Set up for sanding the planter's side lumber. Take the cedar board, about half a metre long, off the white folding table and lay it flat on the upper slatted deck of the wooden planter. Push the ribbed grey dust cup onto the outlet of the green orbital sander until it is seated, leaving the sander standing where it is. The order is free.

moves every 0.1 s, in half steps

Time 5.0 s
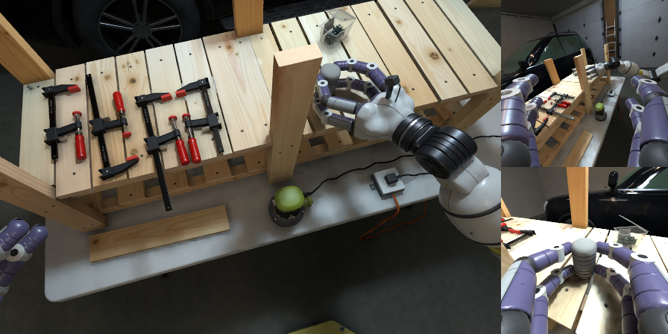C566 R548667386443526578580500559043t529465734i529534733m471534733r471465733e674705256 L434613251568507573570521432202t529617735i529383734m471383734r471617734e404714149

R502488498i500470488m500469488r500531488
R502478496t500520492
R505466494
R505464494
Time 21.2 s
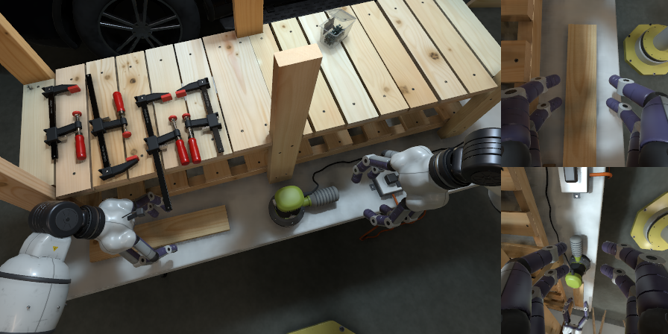C566 R580709321469594512525521405076t529449734i529551734m471551734r471450734e703682267 L419744303546588511523500403108t530567735i529434734m471433734r471567734e373671176

L497510510
L497516512i500501500m500501500r500499500
L497522510t500496499i500506500m500506500r500494500
L497524508i500504500m500504500r500496500
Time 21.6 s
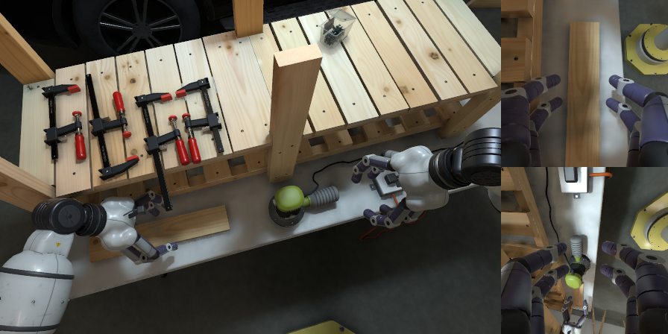C566 R580709321469594512525521405076t529449734i529551734m471551734r471450734e703682267 L419746304546588510522500403107t530567735i529434734m471433734r471567734e374674178

L498522504t500493499i500510499m500510499r500490499
L500520502t499500500i500501500m500501500r500499500
L500514500t500501501i500498501r500501501
L500508500t500502501i500496501m500496501r500504501
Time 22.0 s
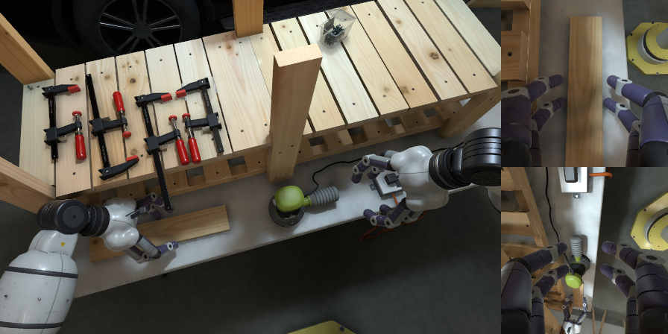C566 R580709321469594512525521405076t529449734i529551734m471551734r471450734e703682268 L419751305546588510523500403098t529563734i529439735m471439734r471561734e375675179

Li500498500
hold
Lt500488500i500512500m500512500r500488500
Li500512500
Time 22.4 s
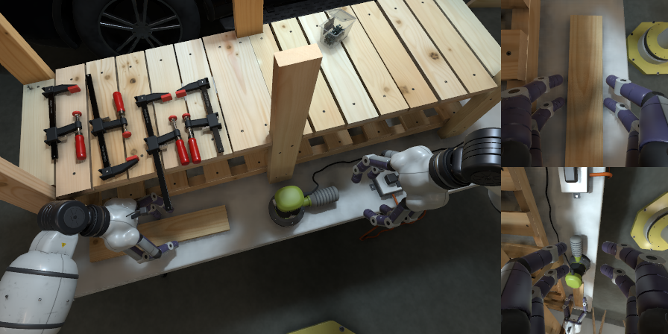C566 R580709321469594512525521405076t529449734i529551734m471551734r471450734e703682267 L418751305546588511523500403095t530560735i529440735m471440735r471560735e375675178

Lt500488500i500512500m500512500r500488500
Lt500488500i500512500m500500499r500502500
Lt500496498i500507498m500509498r500491498
Lt500491497i500516496m500522496r500478496
